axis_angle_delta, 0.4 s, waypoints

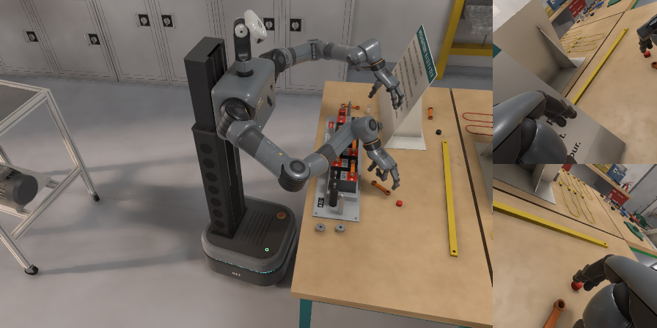R 620 -61 70, -1 0 -100, 87 -49 -1, 96, tips 17 -12 122, 29 106 124, 6 107 125, -13 40 67. L 559 251 203, 0 -1 -100, -94 34 0, 96, tips 17 13 122, 29 -106 123, 6 -107 125, -13 -41 67. Base. Camera 623 -1269 1229, -31 66 -68, 93 37 -7

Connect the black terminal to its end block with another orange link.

right position: 0.2 0.4 -5.4; rotation: 0.02 -0.18 -0.98 3.1; thumb: 0.0 0.0 0.1; index: 0.0 0.0 0.0; ring: 0.0 0.0 0.0
left position: 0.0 0.0 -0.2; rotation: 0.38 -0.31 0.87 0.5; thumb: 0.0 0.0 0.0; index: 0.0 0.0 0.0; middle: 0.0 0.0 0.0; ring: 0.0 0.0 0.0
base: 0.0 0.0 0.0
